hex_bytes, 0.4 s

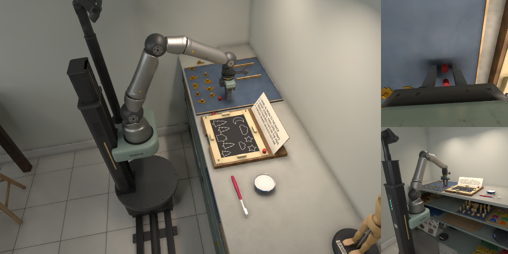R 124 983 1199, 0 100 0, 17 0 -99, 36. Base. Camera 1010, -6 71 70, 100 8 0

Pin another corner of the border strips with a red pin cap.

8008008008007FE81CFFF800800800
